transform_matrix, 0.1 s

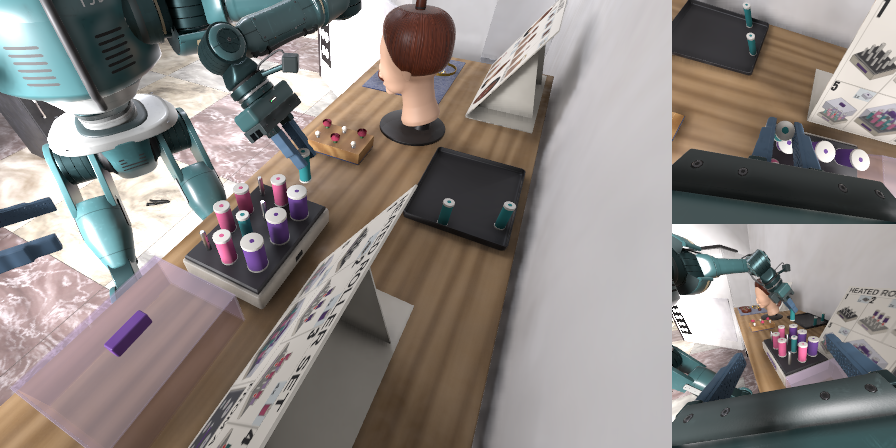R 424 -114 216, -6 99 -9, 98 8 21, 110. L 439 266 181, 54 33 -78, 52 -85 0, 22. Base. Camera 897 31 550, -57 38 -73, 55 83 0
right matrix: -0.213 0.975 -0.062 0.424 0.071 0.079 0.994 -0.114 0.975 0.207 -0.086 0.216; gripper: 0.110
left matrix: 0.663 0.521 0.537 0.439 0.401 -0.854 0.332 0.266 0.632 -0.005 -0.775 0.181; gripper: 0.022
base: 0.000 0.000 0.000

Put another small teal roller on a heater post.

right matrix: -0.213 0.975 -0.063 0.424 0.071 0.079 0.994 -0.114 0.974 0.207 -0.086 0.216
left matrix: 0.681 0.476 0.557 0.426 0.371 -0.880 0.298 0.215 0.631 0.004 -0.775 0.178; gripper: 0.014
